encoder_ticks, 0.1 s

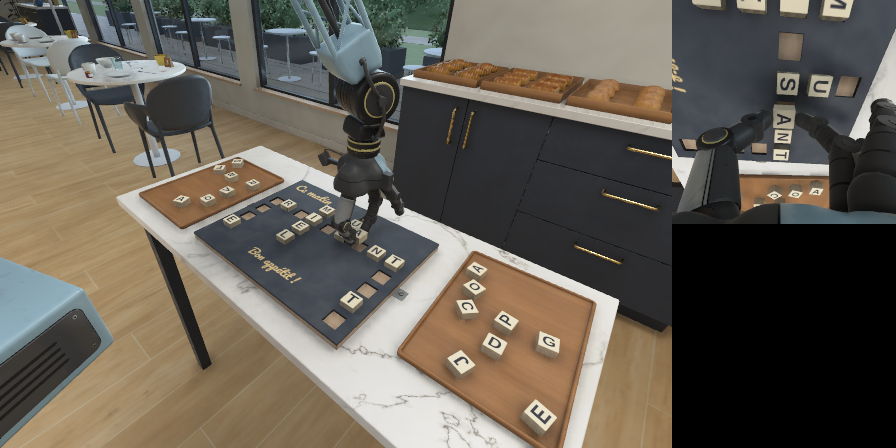R joints 10 41 -18 113 24 30 -25, 609 -248 62, 0 0 -100, 94 -33 0, 27, tips 0 -27 176, 30 115 165, 0 24 178, -30 115 165. Torso joints 547. Camera 58 -404 485, 76 29 -58, 36 -93 1
2160,2510,1843,3334,2316,2387,1762,27,0,-27,176,30,115,165,0,24,178,-30,115,165,547

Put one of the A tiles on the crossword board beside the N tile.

2158,2513,1839,3334,2318,2383,1771,23,0,-25,176,30,115,165,0,21,177,-30,116,164,547
